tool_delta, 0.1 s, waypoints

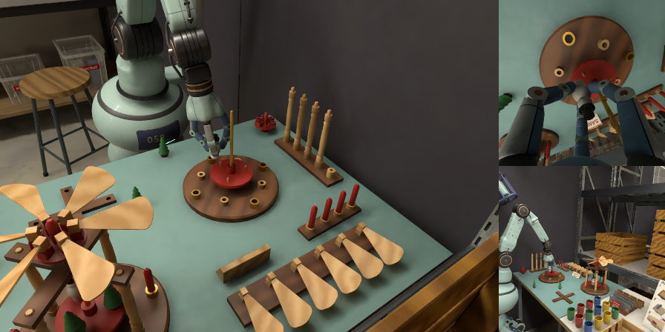R -68 516 726, 19 98 -9, 89 -21 -40, 23, tips 0 -18 146, 16 10 146, -18 11 146. Base. Camera 1432, 2 62 78, 100 -4 0

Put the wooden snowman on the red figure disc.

R503511504499500503485t500508497i490494495m509495496 B500500500
